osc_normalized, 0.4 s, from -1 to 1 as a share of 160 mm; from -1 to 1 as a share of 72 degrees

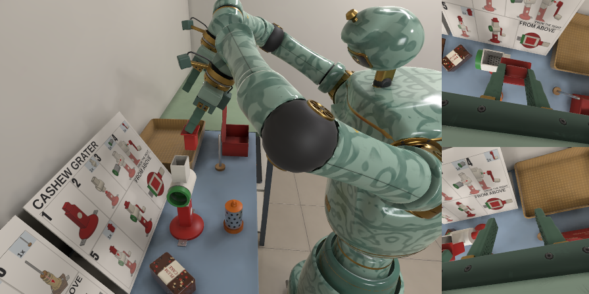R 596 -92 1175, 53 2 -85, 2 -100 -1, 60. L 553 86 1135, 51 0 -86, 0 -100 0, 31. Base. Camera 412 663 1436, 10 -84 -53, -99 -12 -1

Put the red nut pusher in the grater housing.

[0.000, 0.000, 0.000, 0.000, 0.000, 0.000, -0.08, 0.030, 0.068, 0.000, 0.003, -0.001, 0.002, 0.62, 0.000, 0.000, 0.000]
